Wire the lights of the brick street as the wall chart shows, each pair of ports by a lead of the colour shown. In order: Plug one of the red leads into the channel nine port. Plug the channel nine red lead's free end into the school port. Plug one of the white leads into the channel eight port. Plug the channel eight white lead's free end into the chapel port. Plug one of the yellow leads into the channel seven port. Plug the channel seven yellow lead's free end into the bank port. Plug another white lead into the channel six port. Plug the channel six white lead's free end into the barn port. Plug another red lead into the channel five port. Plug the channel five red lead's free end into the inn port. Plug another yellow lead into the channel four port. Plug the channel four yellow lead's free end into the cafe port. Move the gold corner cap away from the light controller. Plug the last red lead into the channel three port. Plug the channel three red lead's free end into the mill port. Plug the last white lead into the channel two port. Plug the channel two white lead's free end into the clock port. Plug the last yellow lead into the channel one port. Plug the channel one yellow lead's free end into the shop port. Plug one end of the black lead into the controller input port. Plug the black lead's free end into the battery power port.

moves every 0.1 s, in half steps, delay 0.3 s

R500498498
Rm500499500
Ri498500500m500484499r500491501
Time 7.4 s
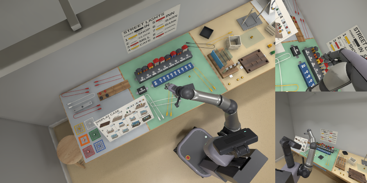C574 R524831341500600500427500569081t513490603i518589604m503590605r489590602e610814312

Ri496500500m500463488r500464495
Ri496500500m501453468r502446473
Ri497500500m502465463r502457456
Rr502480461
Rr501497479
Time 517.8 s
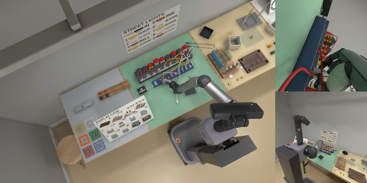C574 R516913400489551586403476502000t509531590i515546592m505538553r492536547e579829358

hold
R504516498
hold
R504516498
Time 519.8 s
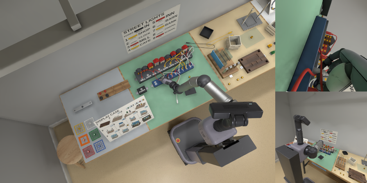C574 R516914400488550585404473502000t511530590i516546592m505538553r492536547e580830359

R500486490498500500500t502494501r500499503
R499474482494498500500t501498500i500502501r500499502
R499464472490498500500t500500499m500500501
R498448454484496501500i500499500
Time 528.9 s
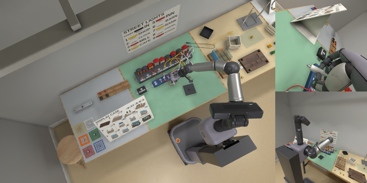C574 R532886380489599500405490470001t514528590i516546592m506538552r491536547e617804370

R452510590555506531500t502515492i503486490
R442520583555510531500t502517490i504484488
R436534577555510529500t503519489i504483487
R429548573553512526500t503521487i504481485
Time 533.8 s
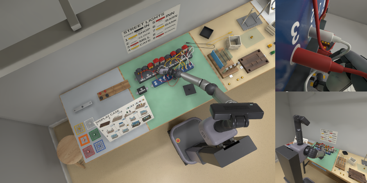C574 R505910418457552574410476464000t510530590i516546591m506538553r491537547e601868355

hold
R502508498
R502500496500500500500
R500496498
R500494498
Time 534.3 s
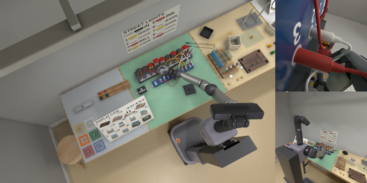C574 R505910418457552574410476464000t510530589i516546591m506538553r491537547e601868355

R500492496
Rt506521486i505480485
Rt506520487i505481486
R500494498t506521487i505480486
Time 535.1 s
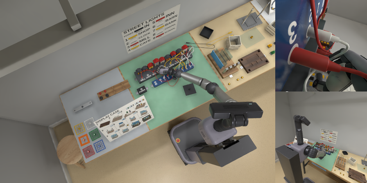C574 R505909418457552574410476464000t512529590i516546592m506538553r491537547e603867356

Rt506521487i505481486m500499501r500499501
R500498496t504511493i502492493m500499504r500498503
Rt503499499i499505499m500500506r500499505
Rt503494501i499510500m500500505r500498507
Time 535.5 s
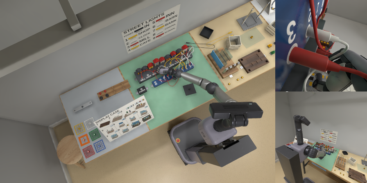C574 R505909418457552574410476464000t512529591i516545592m506538553r491537547e603867356

R500496496t503494501i499510500r500498506
R500492494t502494501i499509500m500500502r500499505
R503480488496498498500t500498499m500499504r500500503
R505468478494498498500t499500499i500501500r500500502
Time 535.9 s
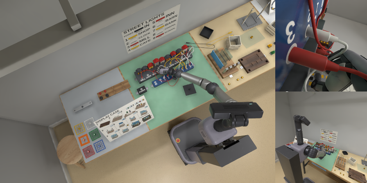C574 R505909418457552574410476464007t514526591i515552592m506538558r492534553e604868356

R510456466488496495500i500498500r501500500
R518448453482494493500r500500499
R525442445476494491500i500498500
R531434441473494487500
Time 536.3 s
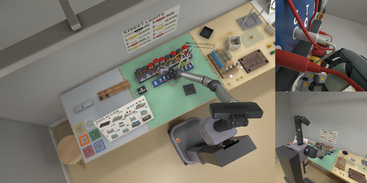C574 R505906417457553573410476464013t515522591i514558591m506537562r491534557e606863360

R531430441473496487500
R526436453476496489500
R518454467482496491500
R509472480
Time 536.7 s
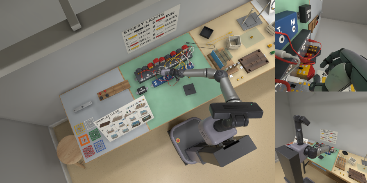C574 R508895407457564563410475463011t514523590i514556591m506536563r492534556e612841371

hold
hold
hold
R498498496500500500500
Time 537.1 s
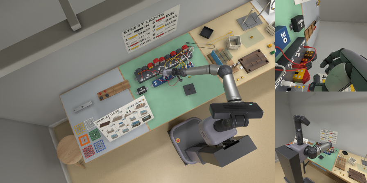C574 R511888402459571557410476464011t514523590i514556591m506536563r492534556e613825373

hold
R498498498
R498496498
Re502504500
Re502504500
Re502504498
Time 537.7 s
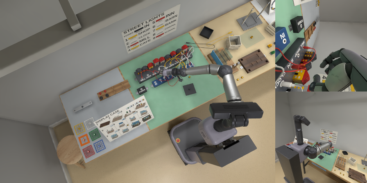C574 R511888402459572556410476464011t514523590i514556591m506536563r492534556e613824373

Re502502498
Re502504496
Re502504494
Re502504494
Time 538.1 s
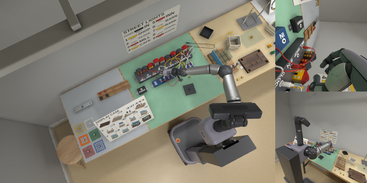C574 R511888402459572556410476464011t514523590i514556591m506536563r492534556e614825373

Re500504494
R500498498e500504494
R500500498
hold
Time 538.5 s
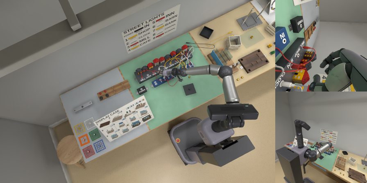C574 R511888402459572556410476464011t514523590i514556591m506536563r492534556e614826372

hold
hold
B500499501
B499495504
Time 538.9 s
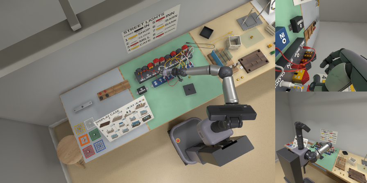C574 R511888402459572556410476464011t514523590i514556591m506536563r492534556e614826372

B499487511
B498479518
B497471525
B496464531
B496457537
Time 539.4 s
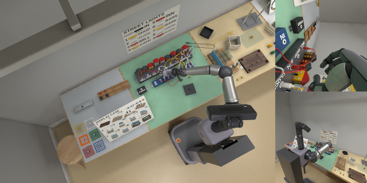C574 R511888401458572556410476463011t514523590i514556591m506536563r492534556e615826373

B496451542
B496445547
B496440551
B495436554
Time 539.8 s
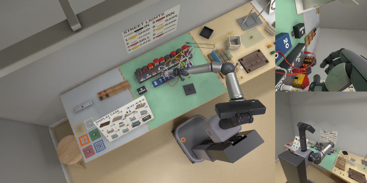C574 R514888399453572552414476455011t514523590i514556591m506536563r492534556e620826380

B495433557
B495431559
B496430560
B496430561
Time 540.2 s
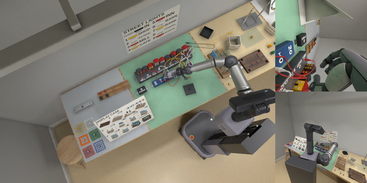C574 R518888396447572545421476444011t514523590i514556591m506536563r492534556e626826393

B496430560
B495432558
B495434556
B495438554
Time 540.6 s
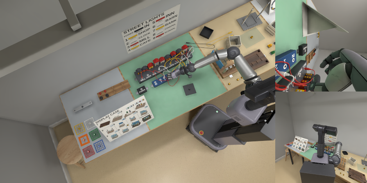C574 R525888392439572533434476429011t514523590i514556591m506536563r492534556e631826409

B496442550
B496447545
B496453540
B496460534
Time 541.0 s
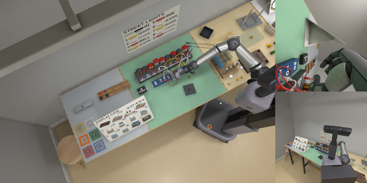C574 R531888391434572524445476420011t514523590i514556591m506536563r492534556e633826425

B497467528
B498475522
B498482516
B499490509
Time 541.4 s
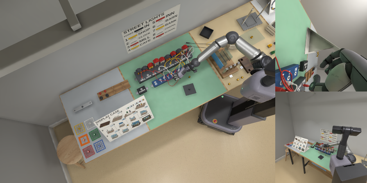C574 R536888391432572514457476413011t514523590i514556591m506536563r492534556e632826437

hold
hold
hold
hold
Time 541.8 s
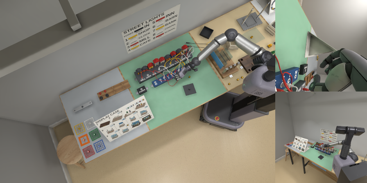C574 R538888390431572510462476411011t514523590i514556591m506536563r492534556e632826442

hold
R502482498
R500464496
R500426496
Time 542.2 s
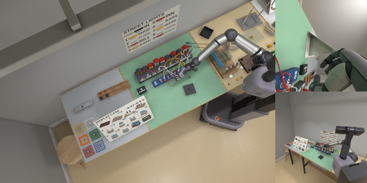C574 R538888390431572510462476411011t514523590i514556591m506536563r492534556e632826442

R504396500
R512374507500496496500
R525374519498490490500
R544390538495480480500
